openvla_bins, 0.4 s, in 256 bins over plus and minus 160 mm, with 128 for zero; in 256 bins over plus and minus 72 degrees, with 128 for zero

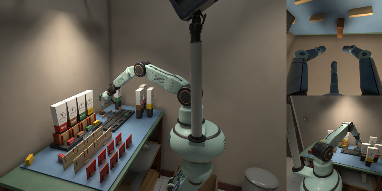R -362 64 1717, -52 55 65, -80 -4 -60, 52, tips 0 -34 147, 29 17 147, -29 17 147. Base. Camera 693, 1 -96 -29

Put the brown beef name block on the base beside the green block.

126 137 131 158 99 90 93 128 128 128 128 128 128 128 128 128 128 128 128
